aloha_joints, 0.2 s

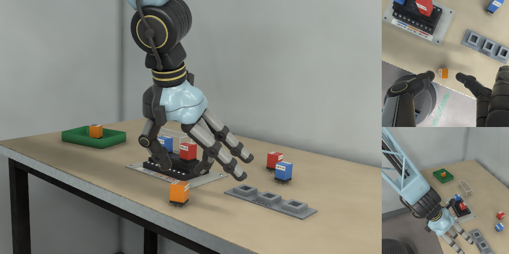R joints 38 24 14 134 41 11 1, 555 -168 91, 31 10 -94, 39 -92 3, 49, tips 0 -37 176, 30 122 160, 0 35 178, -30 124 157. Torso joints 480. Camera -39 -765 347, 70 68 -21, 70 -71 4
[0.665, 0.417, 0.245, 2.343, 0.720, 0.198, 0.017, 0.32, 0.000, -0.037, 0.176, 0.030, 0.122, 0.160, 0.000, 0.035, 0.178, -0.030, 0.124, 0.157, 0.480]

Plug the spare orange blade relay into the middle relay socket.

[0.687, 0.437, 0.271, 2.345, 0.729, 0.178, -0.006, 0.32, 0.000, -0.037, 0.176, 0.030, 0.126, 0.156, 0.000, 0.034, 0.178, -0.030, 0.124, 0.157, 0.480]
